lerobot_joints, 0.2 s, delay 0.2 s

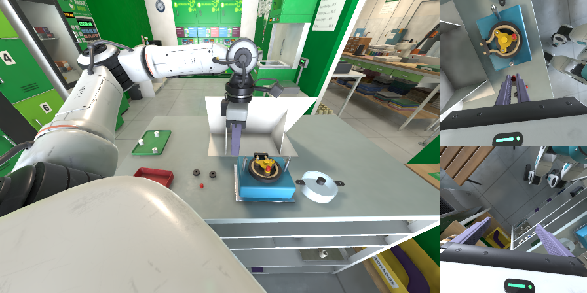R joints -27 125 50 99 -56 100 -145, 397 -333 1138, 0 0 -100, 0 100 0, 128. L joints 123 62 -109 112 -73 94 -5, 406 299 1021, 1 -1 -100, -79 -61 0, 13. Torso joints 344. Base. Head 48 39. Camera 127 64 1324, 52 58 -63, 74 -67 0
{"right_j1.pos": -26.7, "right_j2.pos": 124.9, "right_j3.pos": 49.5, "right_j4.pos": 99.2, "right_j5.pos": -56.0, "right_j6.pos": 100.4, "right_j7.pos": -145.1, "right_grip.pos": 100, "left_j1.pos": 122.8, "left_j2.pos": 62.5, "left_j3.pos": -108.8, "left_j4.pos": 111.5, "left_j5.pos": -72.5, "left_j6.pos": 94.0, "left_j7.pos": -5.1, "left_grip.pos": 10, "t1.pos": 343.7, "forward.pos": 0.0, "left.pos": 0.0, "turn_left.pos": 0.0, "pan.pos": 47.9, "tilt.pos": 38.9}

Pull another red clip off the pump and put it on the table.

{"right_j1.pos": -26.7, "right_j2.pos": 124.9, "right_j3.pos": 49.5, "right_j4.pos": 99.2, "right_j5.pos": -56.1, "right_j6.pos": 100.4, "right_j7.pos": -145.1, "right_grip.pos": 100, "left_j1.pos": 121.3, "left_j2.pos": 82.0, "left_j3.pos": -110.7, "left_j4.pos": 126.4, "left_j5.pos": -80.6, "left_j6.pos": 95.8, "left_j7.pos": -8.3, "left_grip.pos": 6, "t1.pos": 343.7, "forward.pos": 0.1, "left.pos": -0.1, "turn_left.pos": 0.0, "pan.pos": 47.9, "tilt.pos": 38.9}
